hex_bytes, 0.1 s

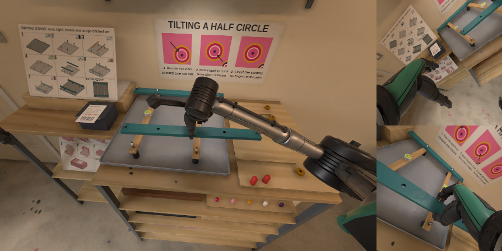R 18 364 369, -1 100 1, 4 -1 100, 34, tips 14 23 124, 24 72 125, 6 72 125, -10 42 56, -22 42 51. L -405 273 178, 1 100 0, -11 0 -99, 96, tips 15 12 123, 21 -106 124, 4 -106 125, -13 -107 122, -28 -104 102. Base. Head -15 38. Camera 490, 2 68 73, 100 -2 0

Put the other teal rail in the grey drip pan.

8E979F8058007F581ACDA800800800800800800800800800800800800800800800800800800800800800000800800800800800800800800800800800800800800800800800800800800
